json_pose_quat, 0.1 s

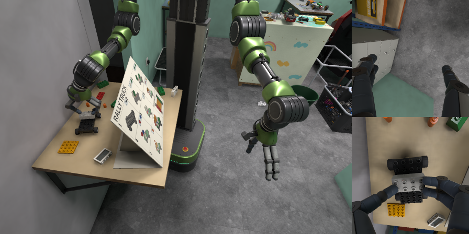R 599 -250 62, 0 0 -100, -47 88 -1, 44, tips 0 -31 129, 12 30 131, -12 30 131. L 618 500 106, 31 16 -94, -83 -43 -34, 126, tips 0 75 145, 12 -74 147, -12 -74 147. Base. Camera 1073 328 662, -69 -22 -69, -34 94 4
{"right": {"position": [0.599, -0.250, 0.062], "rotation": [0.001, -0.243, 0.970, -0.003], "gripper": 0.044, "thumb": [0.000, -0.031, 0.129], "index": [0.012, 0.030, 0.131], "middle": [-0.012, 0.030, 0.131]}, "left": {"position": [0.618, 0.500, 0.106], "rotation": [0.149, -0.841, 0.511, -0.091], "gripper": 0.126, "thumb": [0.000, 0.075, 0.145], "index": [0.012, -0.074, 0.147], "middle": [-0.012, -0.074, 0.147]}, "base": [0.000, 0.000, 0.000]}

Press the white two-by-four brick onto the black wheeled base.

{"right": {"position": [0.599, -0.250, 0.059], "rotation": [-0.003, -0.247, 0.969, -0.001], "gripper": 0.029, "thumb": [0.000, -0.026, 0.127], "index": [0.012, 0.027, 0.131], "middle": [-0.012, 0.027, 0.131]}, "left": {"position": [0.617, 0.500, 0.106]}}
